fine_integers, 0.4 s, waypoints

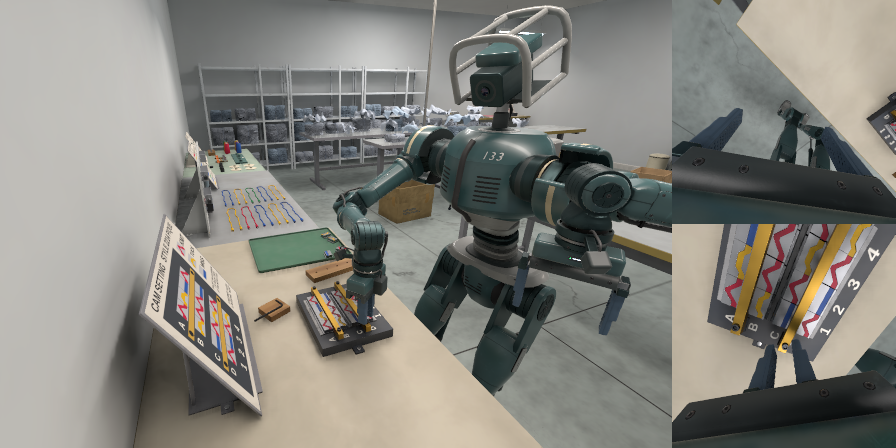R 451 26 69, -1 0 -100, -88 -47 0, 22. L 297 349 232, 0 0 -100, 39 -92 0, 110. Base. Camera 839 556 574, -46 -80 -38, -86 50 0
45094,2558,6907,-26950,16124,125,2241,29723,34916,23248,30760,6315,72,11000,0,0,0

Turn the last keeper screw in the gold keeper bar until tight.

46983,2264,6991,-30404,7972,124,1641,29733,34858,23221,30761,6313,71,11000,-39,38,-1
